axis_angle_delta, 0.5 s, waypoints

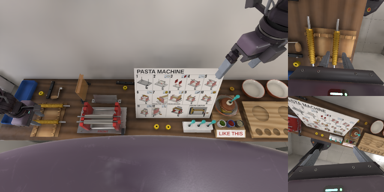R 378 -277 437, 0 0 -100, 34 -94 0, 110. L 334 541 75, 0 0 -100, -100 1 0, 38. Base. Head 0 63. Camera 119 1 768, 45 0 -89, 0 -100 0

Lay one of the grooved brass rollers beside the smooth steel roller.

right position: -0.1 0.0 0.1; rotation: -0.22 -0.98 0.01 0.1
left position: 0.0 -0.2 -4.2; rotation: -0.26 0.29 0.92 0.5
base: 0.0 0.0 0.0
